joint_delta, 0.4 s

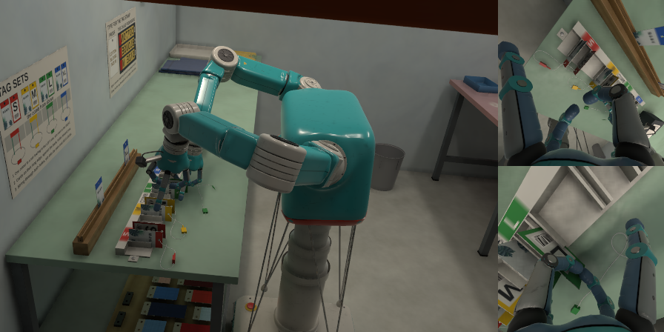R joints 114 22 -101 94 -81 62 91, 434 23 29, 16 1 -99, -99 -1 -16, 0, tips 0 -6 111, 81 0 119, 0 5 109, -81 0 119. L joints 117 90 -97 118 -68 71 47, 436 301 186, 20 -17 -96, 98 -2 21, 13, tips 0 13 111, 96 0 109, 0 -13 111, -96 0 109. Torso joints 314. Base. Camera 227 1302 788, 0 -89 -46, -100 -5 8

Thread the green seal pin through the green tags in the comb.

R505504497513486490516500t500505498i497500502m500495497r504500502 L497483500492506502512499t500500500i500500500m500500500r500500500 B500500500
